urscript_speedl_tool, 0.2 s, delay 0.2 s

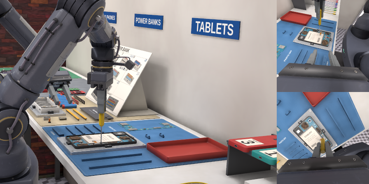R -102 317 1413, 0 100 -1, -14 0 -99, 15. L -249 329 1573, 44 63 -64, -82 0 -57, 40. Base. Camera 1301, 1 18 98, 100 -4 0

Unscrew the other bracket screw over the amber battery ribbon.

speedl(in_tool([0.000, 0.000, 0.000, 0.03, 0.02, -2.22]), a=5) # right
rq_move(255) # right
speedl(in_tool([0.000, 0.000, 0.000, 0.00, 0.00, 0.00]), a=5) # left
rq_move(163) # left
set_base([0.000, 0.000, 0.00])
